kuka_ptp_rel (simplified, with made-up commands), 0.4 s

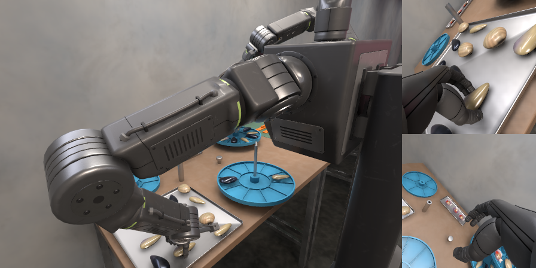R joints 141 47 -122 137 -100 62 -99, 413 -119 412, 0 0 -100, 98 17 0, 49, tips 13 9 104, 20 70 105, 5 70 105, -8 34 55, -18 33 50. L joints 49 77 -122 122 -31 -37 103, 271 285 16, 0 0 -100, -94 34 0, 31, tips 12 -15 105, 20 -58 105, 5 -59 105, -8 -34 54, -18 -33 49. Torso joints 854. Base. Camera -157 557 566, 71 -61 -35, -66 -75 -5

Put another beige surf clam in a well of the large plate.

R: PTP_REL {A1 0.11, A2 0.18, A3 -0.01, A4 0.24, A5 -0.04, A6 0.06, A7 0.07}
R: GRIP(49.3)
L: PTP_REL {A1 3.06, A2 0.44, A3 -1.02, A4 6.25, A5 5.96, A6 0.01, A7 -11.27}
L: GRIP(14.1)
L: SET_thumb({thumb_x 0.1, thumb_y -0.9, thumb_z 0.0})
L: SET_index({index_x -0.4, index_y 3.3, index_z 0.1})
L: SET_middle({middle_x 0.1, middle_y 3.8, middle_z -0.5})
L: SET_ring({ring_x -1.0, ring_y 0.0, ring_z -0.9})
